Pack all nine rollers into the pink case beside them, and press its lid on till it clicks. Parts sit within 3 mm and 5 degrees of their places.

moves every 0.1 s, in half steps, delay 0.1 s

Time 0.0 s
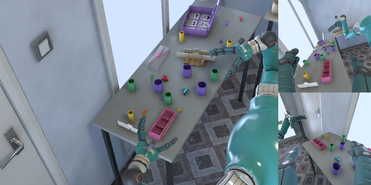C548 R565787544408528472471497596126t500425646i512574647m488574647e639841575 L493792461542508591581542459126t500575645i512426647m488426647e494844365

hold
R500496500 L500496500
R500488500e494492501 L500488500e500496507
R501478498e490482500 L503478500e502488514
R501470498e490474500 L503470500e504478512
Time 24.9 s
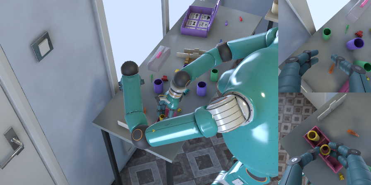C548 R498831506463592488468499595018t500483645i512517646m488518646e573790564 L462815543492591541598500518031t500525645i512476647m488477647e479783447

Rt500499500i500501500m500501500e502506495
Rt500498500i500502500m500502500
R500496500t500497500i500504500m500504500
R501474502t500496500i500504500m500504500
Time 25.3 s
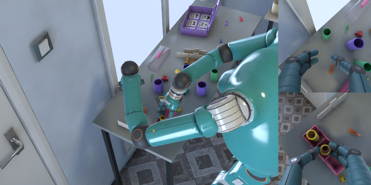C548 R498832506463592488468499595021t500481645i512519647m488519647e573791563 L462815543492591541598500518031t500525645i512476647m488477647e479783447

R506454515500502500500t500496500
R521452548500508500500t500497500i500502500
R535462577500512500500t500495500i500505500m500504500e537498555
R542478593500512500500t500489500i500511500m500510500e554506562
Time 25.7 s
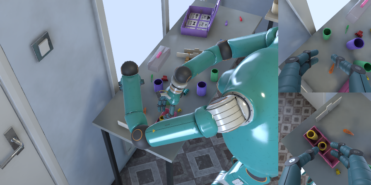C548 R500825511462592489471499596029t500477645i512523647m488523647e574789568 L462815542492591541598500518031t500525645i512476647m488477647e479783447

R542490598498512501500m500510500e564506563
R542496598499514503500e569504560
R544498597501516502500e571502555 L506500499t500505500i500495500m500495500
R544498597500516500500e572498552 L527502499
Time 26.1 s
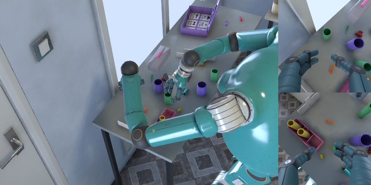C548 R509821532460591492480500598048t500467646i512532647m488532647e588790581 L462815543492591541598500518031t500525645i512476647m488477647e479783447

R542498598500514500500e574494548 L552506499
R543498600500514500500e578492542 L579510498497500499500
R543496600499516503500 L595512498497498499500
R544498597499514503500 L604512498497498499500e520532512
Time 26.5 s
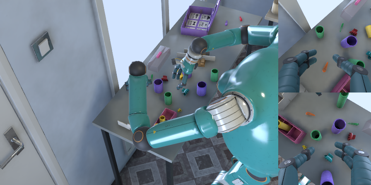C548 R519821554459591497492499600050t500466645i512533647m488533647e605789592 L473816542492591541598500518041t500530645i512472647m488472647e481786447

R543502595500514500500 L603514496e523534517
R540502594500514500500 L598516496497500499500e522530520
R536504587500512500500 L590516498497500499500e523526522
R530514568500508500500 L568522499
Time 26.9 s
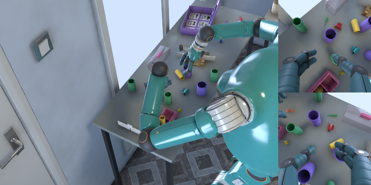C548 R528820575458591501503500600050t500466645i512533647m488533647e622786599 L495819542492592539598501519041t500530645i512471647m488472647e485793450

R520514544 L540520499499500498500
R509510520 L519514497
hold
hold
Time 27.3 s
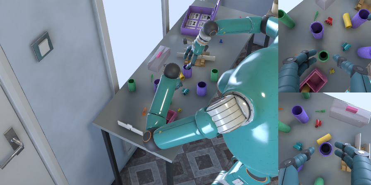C548 R533823586457590503506500600050t500466645i512533647m488533647e630784600 L505823541492592538598500519041t500530645i512471647m488472647e489796452

L496522502
L496542500t500496500i500504500m500504500
L496546497t500495500i500505500m500505500
L497536499i500505500m500505500
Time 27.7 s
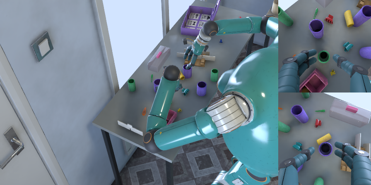C548 R533823586458591503506500600050t500466645i512533647m488533647e630784600 L505828541493592538598500519040t500529645i512472647m488472647e489798451

L500522500t500495500i500505500m500505500
Lt500495500i500505500m500505500
Lt500501500i500502500m500501500
Lt500496499i500503499m500503499
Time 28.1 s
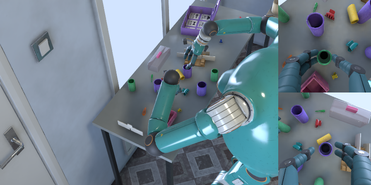C548 R533823586458590503506500600050t500466645i512533647m488533647e630784600 L505833541493592538598500519030t500525646i512477647m488477647e491799449

Lt500492497i500505498m500506498
L500498500t500488496i500507497m500508497
L500480500i500507498
L497458499t500489497i500508498m500508498
L495438491500508500500e483478507
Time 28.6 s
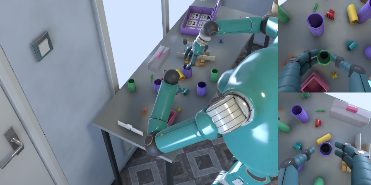C548 R533823586458591503506500600050t500466645i512533647m488533647e630784600 L505831541492592538598500519029t500524645i512478646m488478646e490799449

L493424479500516500500e476470497
L487434452500522500500e470468466
L483454427500526500500e472470433
L480472413500526500500
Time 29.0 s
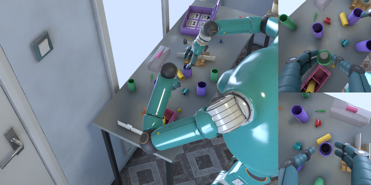C548 R533823586457590503506500600050t500466645i512533647m488533647e630784600 L503817536496592539600500509028t500523645i512478646m488478646e485793447

L478482410500528500500
R500500500 L478492410499526498500
L481496415500522500500
L485504435500516500500
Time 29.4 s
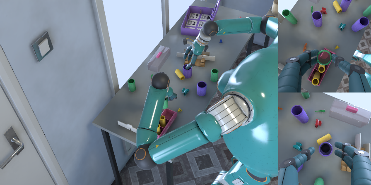C548 R533823586457590503506500600050t500466645i512533647m488533647e630784600 L499812516505592539599500488028t500523645i512478646m488478646e482786425

L490512460498510501500
L495510482e509502479
hold
L500500500
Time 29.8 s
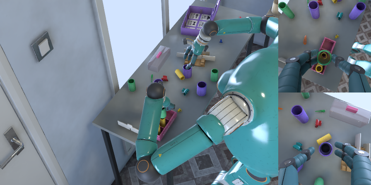C548 R533823586458590503506500600050t500466645i512533647m488533647e630784600 L497814506507592538598501480028t500523645i512478646m488478646e484783413

hold
R500504500 L500502500
R500522500 L499506498497500499500
R501540502t500504500i500496500m500496500 L499514494496500500500
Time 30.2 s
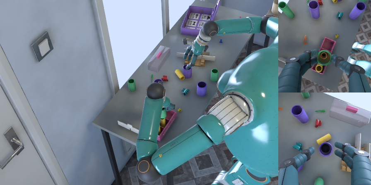C548 R533823586458591503506500600050t500466645i512533647m488533647e630784600 L497814506507592538598501480028t500523645i512478646m488478646e484783413

R501544502t500505500i500495500m500495500 L500520496
R500536500t500505500i500495500m500495500 L499526498498500501500
R500522500t500505500i500495500m500495500 L500536500
Rt500501500i500495500m500499500 L501546502
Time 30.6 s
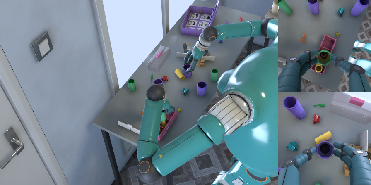C548 R533832586458591503506500600043t500470646i512530647m488530647e631787598 L497818505507593536598500480028t500523645i512478646m488478646e485784412

R502502499i500499500 L501552502
Rt500505499i500497499m500496499 L500552500
Rt500510497i500494498m500493498 L500540500
R500496500t500512497i500492498m500491498 L500526500t500492498i500506499m500507499
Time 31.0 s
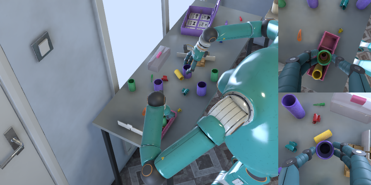C548 R533833586458590503506500600041t500470646i512528647m488529647e631788598 L497829505507593535598500480028t500523645i512478646m488478646e488788411

R500478500 L500514500t500497499i500502499m500502499
R497456499t500511497i500492498m500491498 L500506500t500501500i500499500m500499500
R491436484500496500500 Lt500502500i500498500m500498500
R484426466500492500500 L500502500t500503500i500497500m500496500
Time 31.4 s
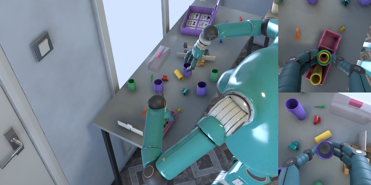C548 R533828586457590503506500600039t500472645i512528646m488528646e631786599 L497832505507593536598500480030t500524645i512477646m488477646e489790410

R472438440500490500500 L500482500t500504500i500496500m500496500
R465462419500488500500e431506490 L498458501500498500500
R460480410500488500500 L490436510502492499500i500497500m500497500
R459488408500488500500 L480424522502486499500t500501500
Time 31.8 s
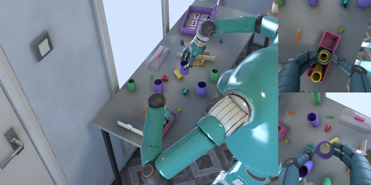C548 R528815573457590500499500600039t500472645i512528646m488528646e620783600 L497828505507593536598500481038t500528645i512473646m488473647e488788411

R457492409500486500500 L461438542503482501500t500501500m500499500e476490547
R458496407498486501500 L444464560503480501500e481500561
R458496407498486501500 L435482570504480498500e484502566
R458492407500486500500 L434490570504480500500e488500566
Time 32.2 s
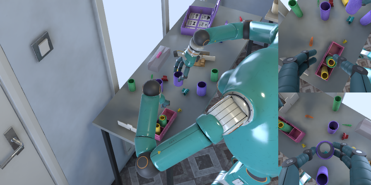C548 R519814553458590495489500599039t500472645i512528646m488528646e603785594 L489816514502592538600501493041t500529645i512472646m488471647e482786421

R459494408500486500500 L434500570503480501500e491502567
R459494408500486500500 L435500572503480501500
R459496408500486500500 L436502571503482501500
R459496408498488501500 L440502565504484503500
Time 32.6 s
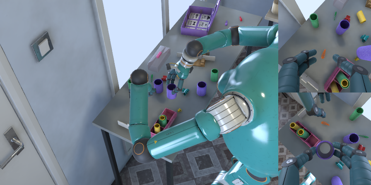C548 R509812532459591491479500598039t500472645i512528646m488528646e586785584 L474814530497592540600500509041t500530645i512472646m488471647e480785436

R459498408498488501500e441496439 L453502551503488501500
R463502415500490500500e448498437 L467502536503494501500
R471508434501492502500 L483500519
R480512456
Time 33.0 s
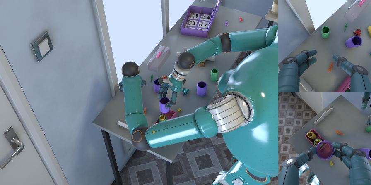C548 R500812512460591487470500595039t500472645i512528646m488528646e572783571 L463814542493591541599500517041t500530645i512472646m488471647e479783447

R490508478 L500500500
L500500500500498500500
hold
L500500500
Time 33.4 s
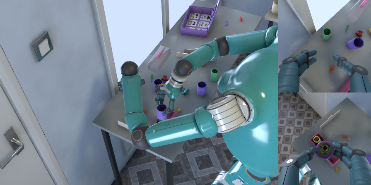C548 R498814506459590487468500595039t500472645i512528646m488528646e569783567 L462815542493591542598500518041t500530645i512472646m488471647e479783447

hold
R500512500501500497500
R502524499502500495500
R502536499
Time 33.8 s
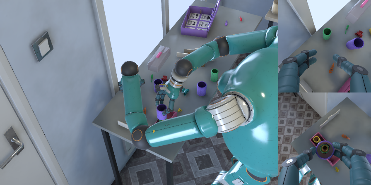C548 R498815506460591487468500595039t500472645i512528646m488528646e569783567 L462815542492591541598500518041t500530645i512472646m488471647e479783447

R501544502
R499554503
R498558501
R500548500e517526493
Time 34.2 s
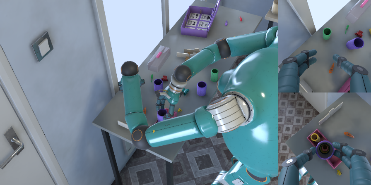C548 R498824506461591487468500595039t500472645i512528646m488528646e571787566 L462815542492591541598500518041t500530645i512472646m488471647e479783447

R500532500t500508498i500494499m500493499
R500518500t500503500i500498500m500498500
R500508500t500499500i500501500m500501500
Rt500498500i500502500m500502500
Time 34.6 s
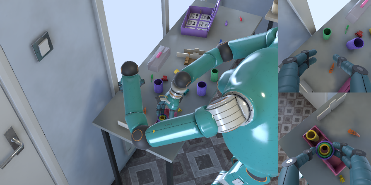C548 R498832506461591487468500595039t500471645i512528646m488529646e574791565 L462815542492591541598500518041t500530645i512472646m488471647e479783447

R500500500t500497500i500503500m500503500
R500478500t500496500i500504500m500504500
R501456506498506496500t500497500m500503500
R507454530495516491500
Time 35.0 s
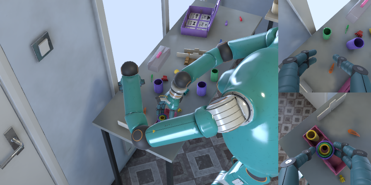C548 R498830506461591487468500595045t500468645i512531647m488531647e573790565 L462815542493591541598500518041t500530645i512472646m488471647e479783447

R514466554494526485500t500499500
R518480566492532481500t500499500
R518490566492532481500t500504500i500496500m500496500e516502521
R516496567492532481500t500505500i500495500m500495500
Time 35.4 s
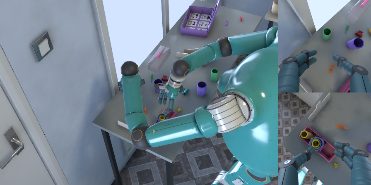C548 R501823516468594489486507599049t500466645i512533647m488533647e574787570 L462815542492591541598500518041t500530645i512472646m488471647e479783447

R515500565492532481500i500495500
R516502562493532483500t500501500i500499500m500499500
R516502562493532483500t500505499i500496499m500496499
R515500560492530481500t500502500i500498500m500499500
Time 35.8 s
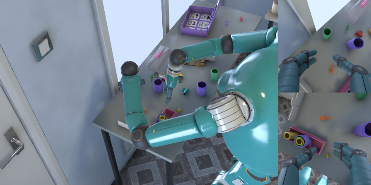C548 R505822531479597490511513598041t500471645i512528647m488529647e578787574 L462815542492591542598500518041t500530645i512472646m488471647e479783447

R515502560492530481500t500506499i500495499m500496499
R515502560492532481500t500499500i500501500m500501500e511480528
R515502560493532483500i500501500m500500501e510468535
R515502560495532482500m500500501e509466534
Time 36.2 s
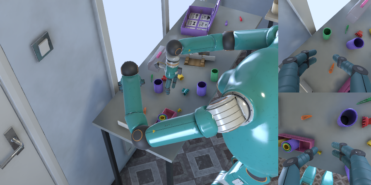C548 R508823544490599487536516592034t500475645i512525646m488526646e581785579 L462815542493591541598500518041t500530645i512472646m488471647e479783447

R515502560492532481500t500499501
R515502560492530481500
R516502562493530483500e511474524
R516502562493532483500e511472524
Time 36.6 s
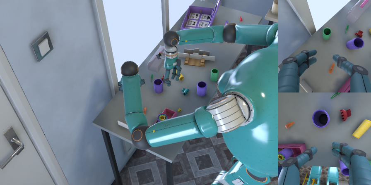C548 R512823557500598483559514579037t500472645i512527646m488527647e583780585 L462815542492591541598500518041t500530645i512472646m488471647e479783447

R515502565492532481500
R518506566492530481500
R518504566493530483500e506480515
R518506570493532483500e505472518
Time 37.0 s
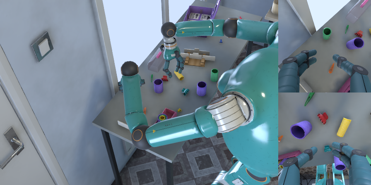C548 R516824571508597476578509562037t500472646i512527646m488526647e585775589 L462815542493591541598500518041t500530645i512472646m488471647e479783447

R518508570493530483500
R517514559495524487500
R511514544498516492500
R506510524
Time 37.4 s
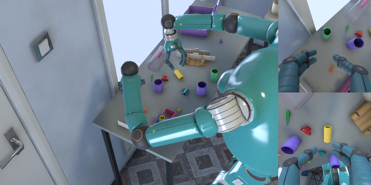C548 R520826585514594468590502543037t500472646i512527646m488526647e585771591 L462815542492591541598500518041t500530645i512472646m488471647e479783447

hold
R500502500500500500500
hold
hold
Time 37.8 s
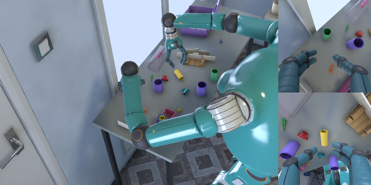C548 R520827589514593467591500541037t500472646i512527646m488526647e585770591 L462815542492591541598500518041t500530645i512472646m488471647e479783447

R500516500
R501532502
R501540502
R498542501
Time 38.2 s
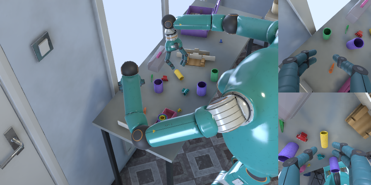C548 R521831589514593467591500540037t500472646i512527646m488526647e585772591 L462815542492591541598500518041t500530645i512472646m488471647e479783447

R497542499
R500538500t500505500i500497501m500495500
R500528500t500506500i500496501
R500520500m500494500
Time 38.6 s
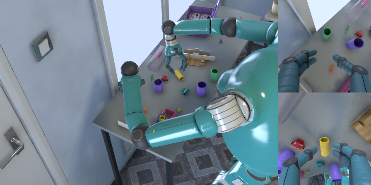C548 R520839589514593467591500540036t500473646i512527646m488526647e583775588 L462815542492591541598500518041t500530645i512472646m488471647e479783447

R500510500t500506500i500494500m500494500
Rt500506500i500494500m500494500
Rt500506500i500494500m500494500
Rt500501499i500499499m500499499
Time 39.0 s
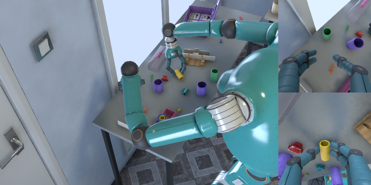C548 R520842589514593467591500540022t500480646i512521647m488519647e583776587 L462815542492591541598500518041t500530645i512472646m488471647e479783447

Rt500505498i500496498m500496498
Rt500509496i500493497m500493497
Rt500512495i500491497m500491497
hold
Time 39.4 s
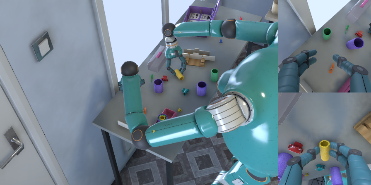C548 R520842589514593467591500540021t500481646i512520646m488518646e583776587 L462815542492591541598500518041t500530645i512472646m488471647e479783447

Rt500511496
hold
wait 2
R500498500
R500482500
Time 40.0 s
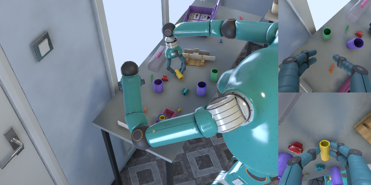C548 R520842589514593467591500540019t500482645i512520646m488518646e583776587 L462815542492591541598500518041t500530645i512472646m488471647e479783447

R500466500501498502500
R501464497505490513500
R502474492506480524500
R501480490506478528500
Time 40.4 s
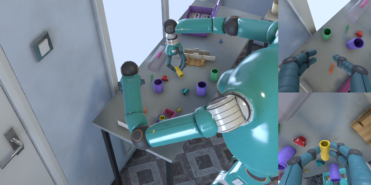C548 R520836588509595471589505545019t500482645i512520646m488518646e586774590 L462815542493591542598500518041t500530645i512472646m488471647e479783447

R499484485506478528500
R498488483508476527500
R497492481508476527500
R497492481506478528500
